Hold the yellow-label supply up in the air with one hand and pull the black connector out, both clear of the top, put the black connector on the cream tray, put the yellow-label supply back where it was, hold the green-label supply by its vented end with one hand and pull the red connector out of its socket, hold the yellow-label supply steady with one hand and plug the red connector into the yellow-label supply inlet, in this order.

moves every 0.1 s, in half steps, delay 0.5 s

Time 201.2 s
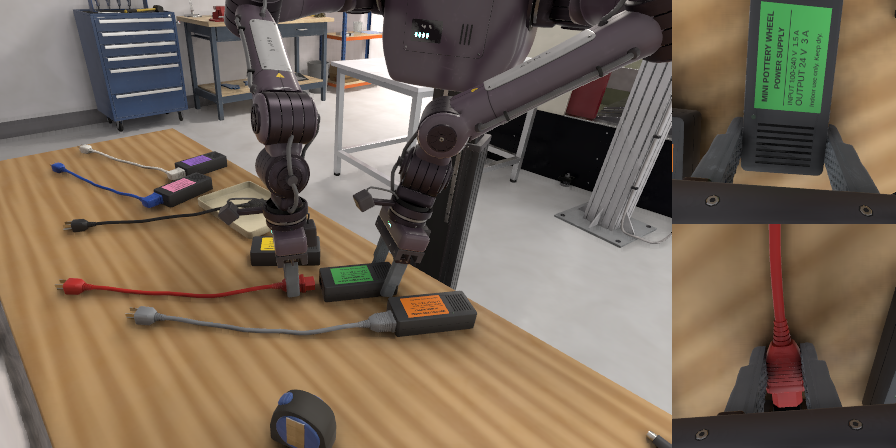C530 R483617393505600500478501598025e464512456 L522616399476597495479500598058e596504384

R490488500502502496500
R486480501501504494500
R484466502 L500496503
R480454507500502497500 L502488503
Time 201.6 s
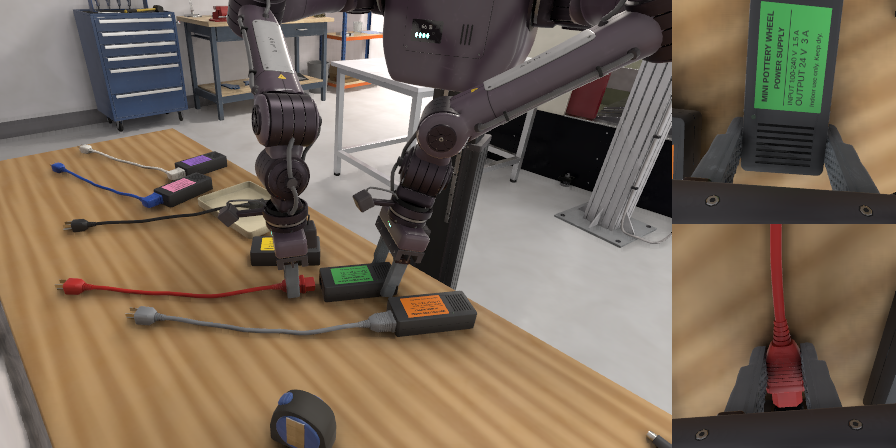C530 R483617393505600501478500598025e464512457 L522616399476597495480500598058e596504384

R468456514500502500500 L508470504
R455466527501504502500 L509452505e512470499
R441480538501506502500 L500438513e501460502
R427494546500506500500e464486538 L484434522500502500500
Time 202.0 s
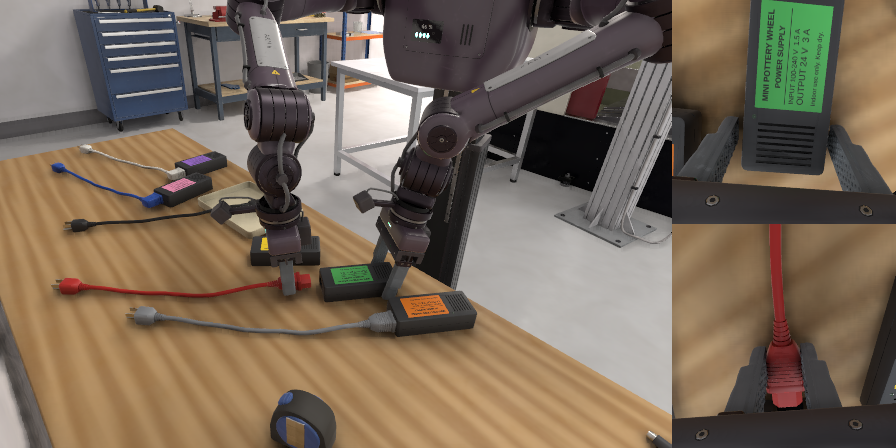C530 R480612392508600501480500598025e463510458 L522617399477597496480499598076e596504384

R421500551500506500500e463492541 L457444539498506501500
R422498550500508503500e469496544 L432456550498508501500
R425500550500508503500e472496542 L419464555500508500500
R430502547501506502500 L414468556500510500500
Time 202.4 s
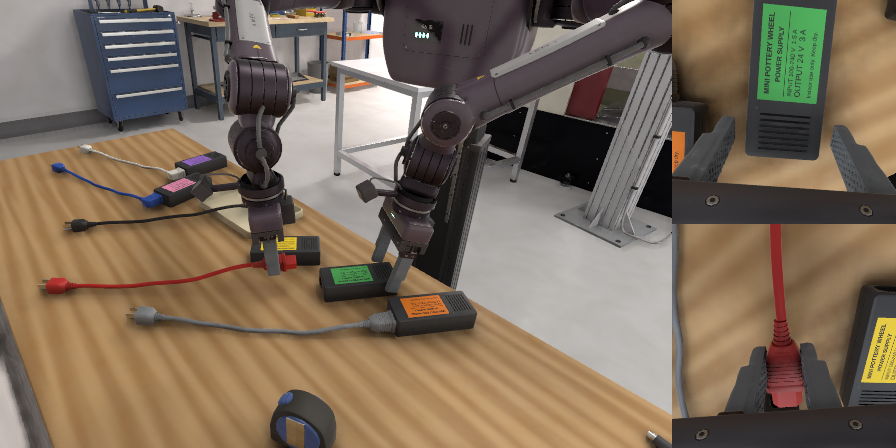C530 R473605396508600502482500598025e455505464 L523609399476597496480499598076e598498384

R448512538501504502500 L422472553500510503500
R467522526500504503500 L433474547500508503500
R487530513 L454482533
R501532504 L475488520501502502500
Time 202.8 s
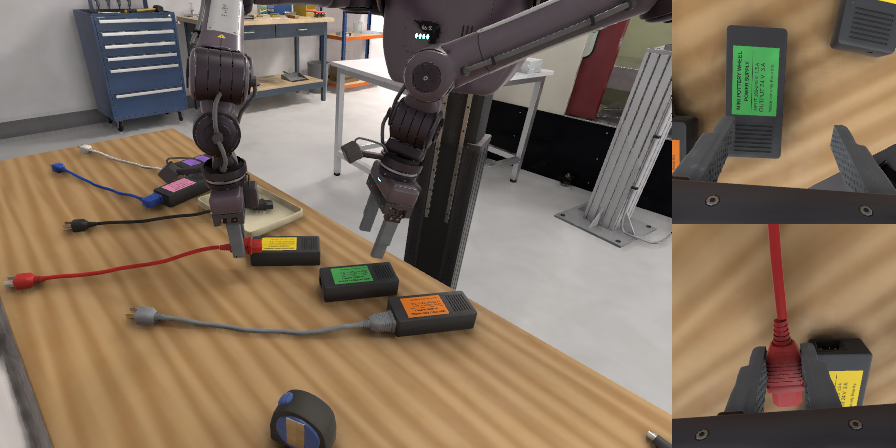C530 R455605407507600501487500599025e447503475 L512597408476597496484500599076e587493387

R507526502 L490494507501502502500
R506516501
hold
L502498503
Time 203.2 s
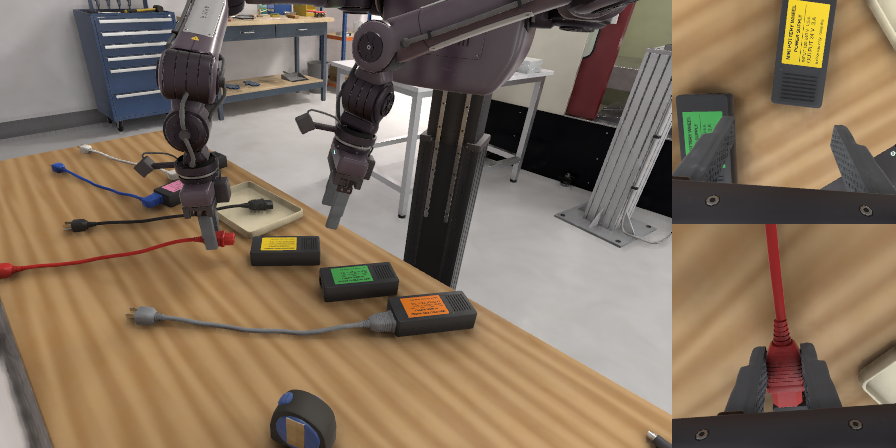C530 R444609414506600501491500600025e445505479 L495592418475597497491500600076e573493392

hold
hold
hold
hold
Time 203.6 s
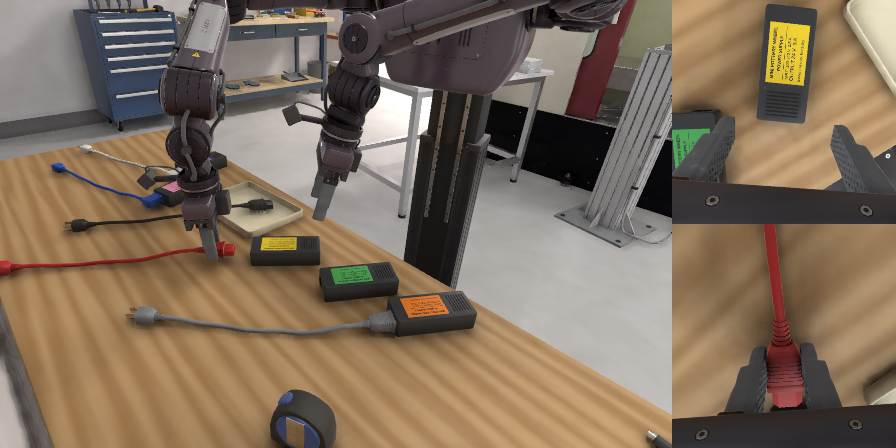C530 R445615414506600501491500600025e445508478 L493591420474597498491500600076e572493393

R504498499 L506498498e497496502
hold
R504496499
L503500500
hold
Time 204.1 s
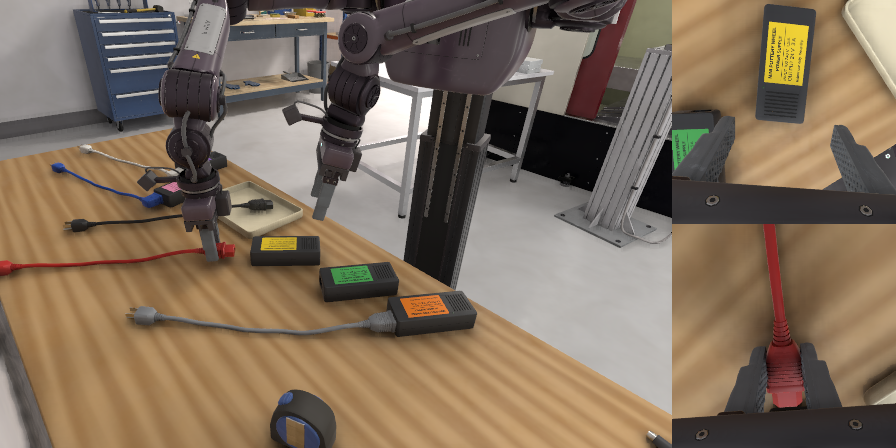C530 R445615414506600501491500600025e445508478 L492591420474597498491500600076e572493393

hold
R505500504 L498512501
R508500504 L494528499
R510502503 L489548499500502500500
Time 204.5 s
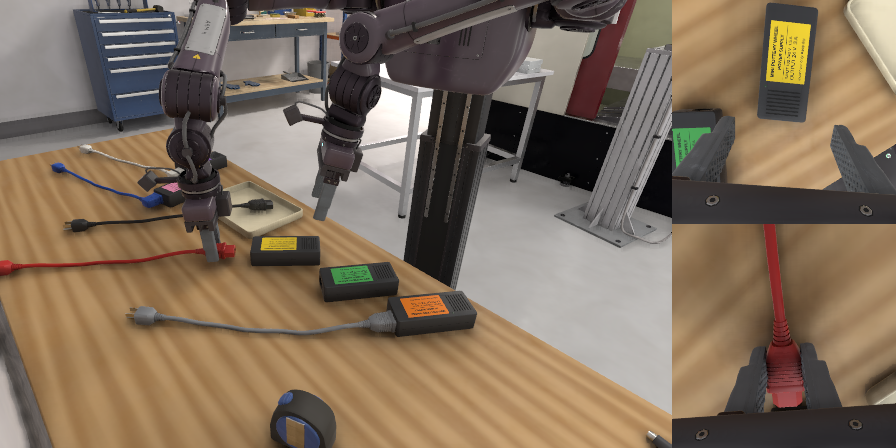C530 R445614413506600501491500600025e445508478 L493591420474597498491500600076e572492393

R512502503500502500500 L483562498
R517502502 L482568499498502501500e469544516
R515502503e504504492 L484566499e471538518
R515502503 L487554500
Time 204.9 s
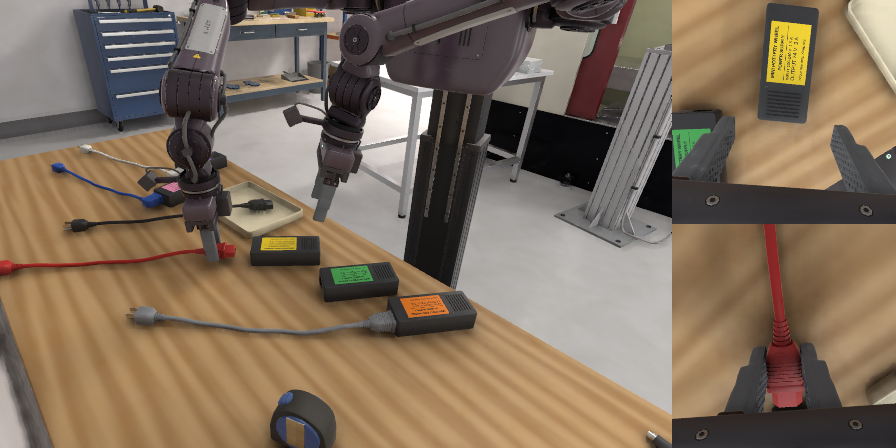C530 R446615414506600501491500600025e445508478 L492593420474597498491499600076e571495393

R515502503 L490544500
R512502503500502500500 L496528501
R510500503 L500514500
hold
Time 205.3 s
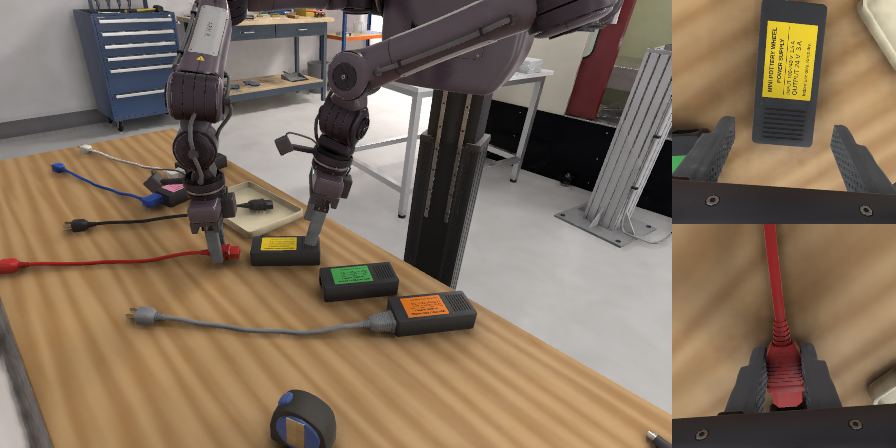C530 R448616414506600501492500600025e445508478 L488607419474597498493500600076e565503396

hold
L501498502500500500460
L501498502500500500460
L503498500500500500460
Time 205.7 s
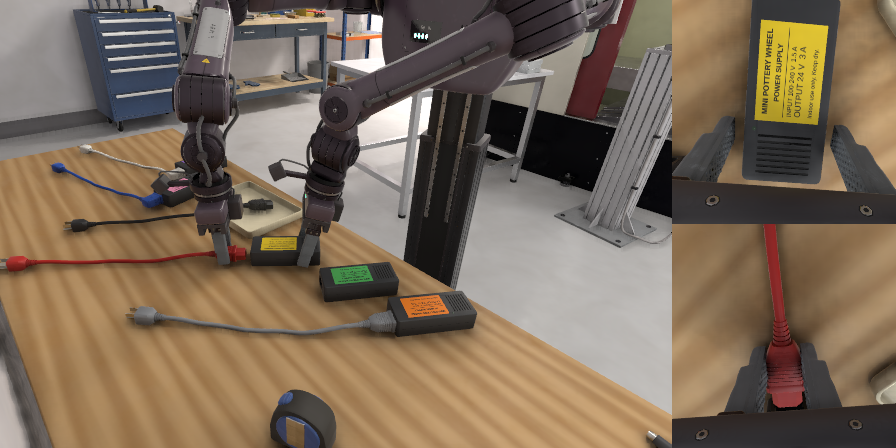C530 R450617414506600501492500600025e445509478 L486616419474597498493500600076e563508398

L503498500
L503498500500500500460
L504498502500500500460
L504498502500500500490
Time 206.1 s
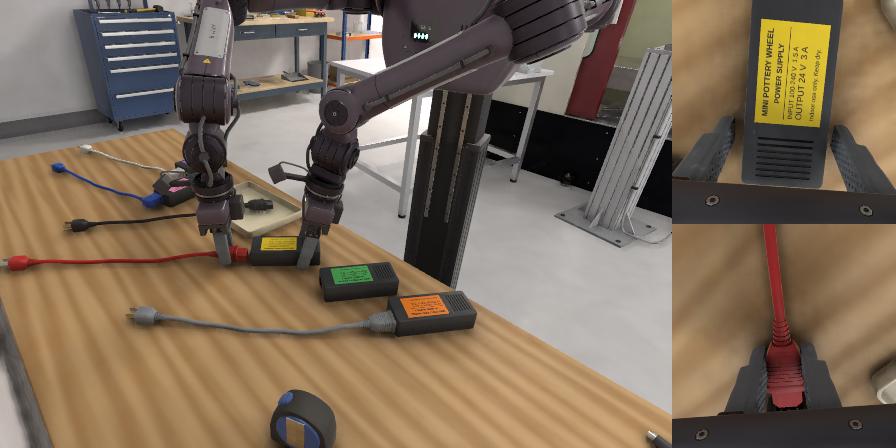C530 R451616414506600501492500600025e445509478 L486616419474597498493500600076e563509398

L503498500500500500490
L503498500500500500490
hold
hold
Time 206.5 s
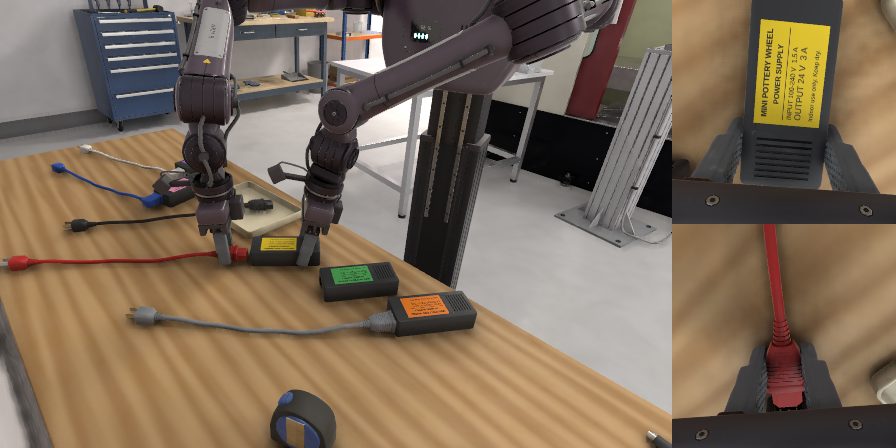C530 R450617414506600501492500600025e445509478 L486616419474597498493500600058e563509398

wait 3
R507498502
R512498503
R517498502
R517498502
R514498502
R511498501
hold
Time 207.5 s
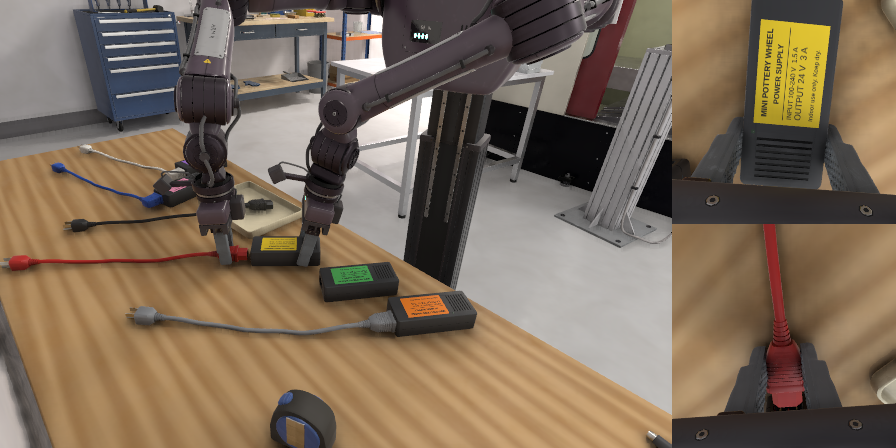C530 R452617414506600501492500600025e445509478 L486616419474597498493500600058e563509398

hold
R517496502500500497500 L496500501500500503500
R527496502501498494500 L490502500
R531496501507494492500 L487502500501500504500
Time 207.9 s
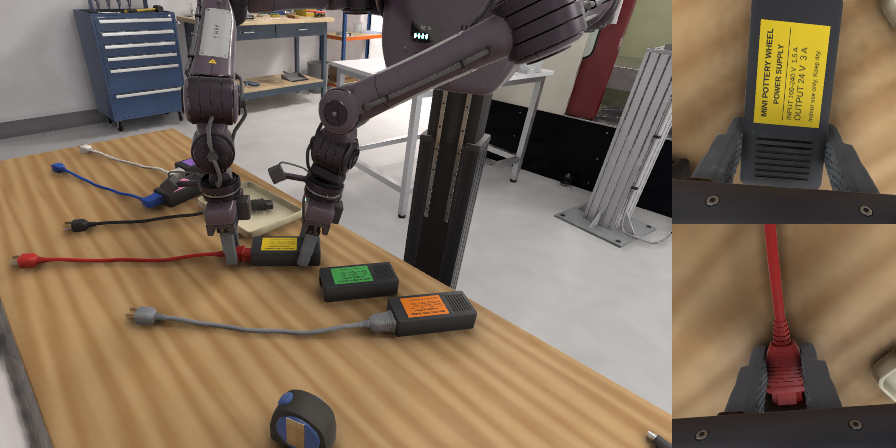C530 R454617415506600501493500600025e445509478 L486616419474597498493500600058e563509398

R533496500510494493500 L484502499499500506500
R534498502495496491500 L482502499
R536498505486500488500
R536498505500498490500 L480502500501500507500
